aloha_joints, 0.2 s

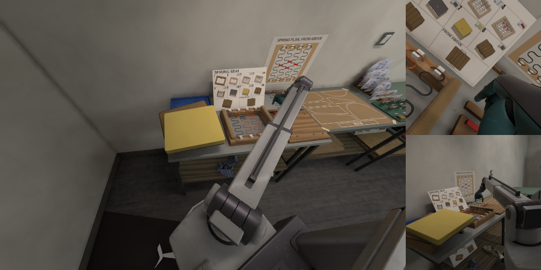R joints 68 98 261 21 -76 -45, 403 -706 919, -11 5 -99, 90 -41 -12, 46, tips 15 4 122, 15 94 121, 6 36 86, -9 31 78, -18 33 70. Torso joints 533. Base. Camera 19 128 1509, 55 -34 -76, -52 -85 0
[1.193, 1.705, 0.261, 0.360, -1.325, -0.791, 0.50, 0.015, 0.004, 0.122, 0.015, 0.094, 0.121, 0.006, 0.036, 0.086, -0.009, 0.031, 0.078, -0.018, 0.033, 0.070, 0.533, 0.000, 0.000, 0.000]

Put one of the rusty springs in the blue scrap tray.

[1.148, 1.719, 0.218, 0.342, -1.336, -0.745, 0.56, 0.015, 0.000, 0.122, 0.015, 0.097, 0.120, 0.006, 0.036, 0.086, -0.009, 0.032, 0.078, -0.018, 0.032, 0.070, 0.533, 0.000, 0.000, 0.000]
